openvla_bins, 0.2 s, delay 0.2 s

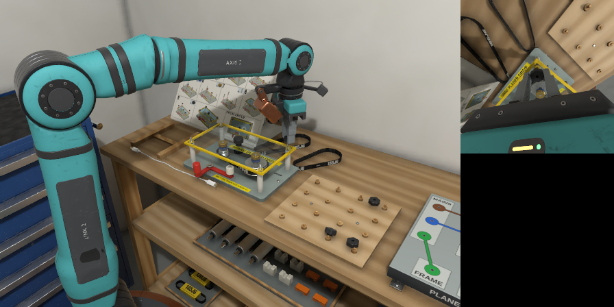R 164 -49 1022, 4 86 51, 24 49 -84, 27. Camera 612, -5 -86 -51

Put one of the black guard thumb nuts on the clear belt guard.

128 128 128 128 128 128 0
